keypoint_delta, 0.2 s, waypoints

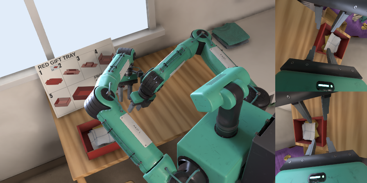R -120 1112 948, -47 88 8, 78 37 51, 38. L -164 1111 1018, -11 88 -46, -77 -37 -52, 39. Base. Camera 2040, -7 72 69, 100 9 0

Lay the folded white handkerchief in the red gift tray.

R516488517509506494506501501 L506488510523508504513499506 B500500500
